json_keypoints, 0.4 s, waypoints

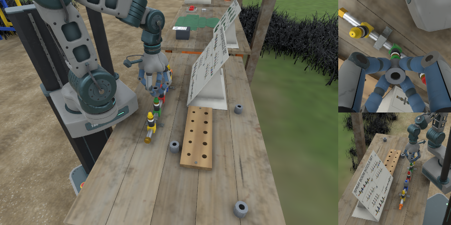R 219 243 155, 0 0 -100, -56 83 0, 28, tips 0 -22 157, 24 0 156, 0 25 157, -22 0 157. Base. Camera 776 -108 588, -61 46 -65, 61 79 -2
{"arm": {"points": [218.9, 243.6, 275.3, 232.3, 223.6, 155.4, 205.6, 263.0, 155.2], "thumb": [0.0, -21.9, 156.5], "index": [24.1, 0.0, 156.3], "middle": [0.0, 24.6, 156.6], "ring": [-22.4, 0.0, 157.1]}, "base": [0.0, 0.0, 0.000]}

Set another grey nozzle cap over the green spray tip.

{"arm": {"points": [219.2, 243.0, 244.5, 228.6, 229.1, 124.6, 210.0, 256.5, 124.5], "thumb": [0.0, -9.9, 151.5], "index": [4.9, 0.0, 147.0], "middle": [0.0, 3.9, 146.5], "ring": [-1.6, 0.0, 146.7]}, "base": [0.1, 0.0, 0.000]}
